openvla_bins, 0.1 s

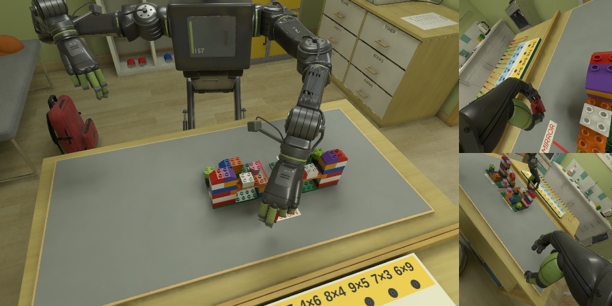R -372 -180 818, -1 69 73, 62 57 -53, 48, tips 15 15 124, 24 78 126, 6 78 125, -10 40 66, -22 39 59. L 98 139 690, -1 70 72, 40 -65 64, 25, tips 15 -29 124, 24 -69 125, 6 -69 125, -9 -40 58, -21 -40 52. Base. Camera 673, 1 -70 -71

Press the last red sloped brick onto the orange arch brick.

128 128 128 128 128 128 128 128 128 128 128 128 128 128 128 128 128 128 128 128 128 128 126 115 126 127 119 118 27 128 128 128 128 128 128 128 128 128 128 128 128 128 128 128 128 128 128
